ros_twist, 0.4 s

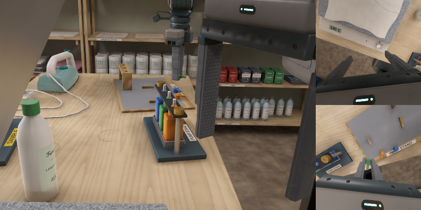R 465 -155 984, 0 0 -100, -43 -90 0, 21. L 443 598 1110, 0 0 -100, 50 -86 0, 128. Base. Camera 545 895 1278, -1 -93 -36, -100 0 3

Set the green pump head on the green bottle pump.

right_twist: {linear: {x: 0.036, y: 0.234, z: 0.067}, angular: {x: 0.00, y: 0.00, z: 0.60}}
right_gripper: {position: 0.011}
left_twist: {linear: {x: 0.001, y: 0.001, z: -0.001}, angular: {x: 0.00, y: 0.00, z: 0.00}}
left_gripper: {position: 0.128}
cmd_vel: {linear: {x: 0.000, y: 0.000}, angular: {z: 0.000}}
